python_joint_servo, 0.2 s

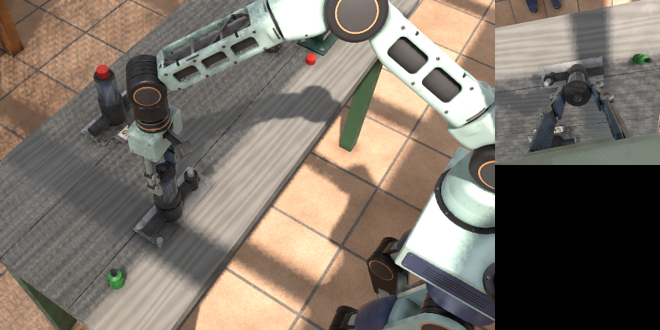R joints -6 54 34 73 -31 63 36, 581 255 952, -1 0 -100, -11 99 0, 48. Torso joints 408. Base. Camera 124 688 1882, 29 -49 -82, -83 -55 4
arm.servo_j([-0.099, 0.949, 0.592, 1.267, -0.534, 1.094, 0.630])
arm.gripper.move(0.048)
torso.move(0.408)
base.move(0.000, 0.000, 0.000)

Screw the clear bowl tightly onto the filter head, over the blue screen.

arm.servo_j([-0.148, 0.922, 0.502, 1.271, -0.454, 1.067, 1.103])
arm.gripper.move(0.044)
